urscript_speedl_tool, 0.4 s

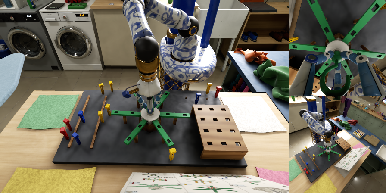R 13 489 455, 4 100 -1, -5 1 100, 23, tips 0 -20 147, 15 9 146, -18 11 147. Base. Camera 614, -1 69 73, 100 1 0

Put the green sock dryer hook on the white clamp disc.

speedl(in_tool([0.002, 0.003, 0.004, 0.00, 0.02, 0.55]), a=5)
rq_move(240)
set_thumb([0.000, 0.000, 0.000])
set_index([0.000, 0.000, 0.000])
set_middle([0.000, 0.000, 0.000])
set_base([0.000, 0.000, 0.000])
